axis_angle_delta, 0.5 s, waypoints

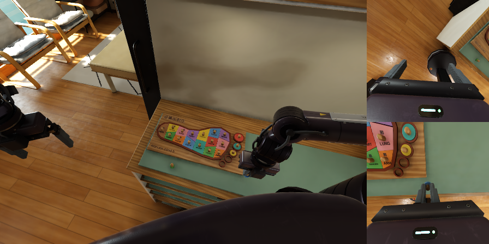R 246 -307 76, 0 0 -100, -50 -86 0, 10. L 434 287 256, 0 0 -100, 0 -100 0, 110. Base. Camera 122 -21 677, 56 -17 -81, -29 -96 0

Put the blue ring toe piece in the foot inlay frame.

right position: 8.4 2.4 -0.2; rotation: -0.46 0.87 0.16 0.2; gripper: 0.0
left position: 0.2 0.0 -0.1
base: 0.0 0.0 0.0
